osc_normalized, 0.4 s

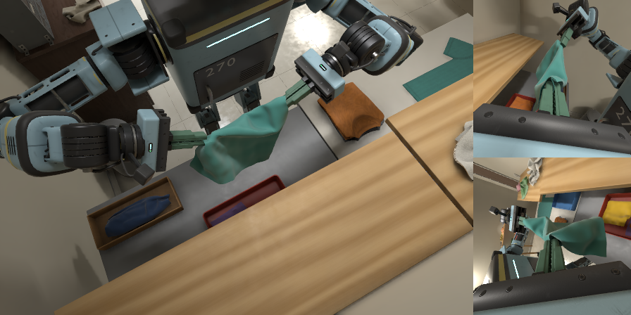R 332 -206 512, 15 85 -50, 45 -51 -73, 2. L 335 -5 486, 9 -96 -25, -100 -9 0, 2. Base. Camera 610 -234 1045, -35 13 -93, 47 88 -6

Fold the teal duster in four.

[-0.009, 0.010, -0.273, 0.058, -0.115, 0.165, 0.95, -0.005, 0.004, -0.035, 0.369, 0.032, -0.007, 0.95, 0.000, 0.000, 0.000]
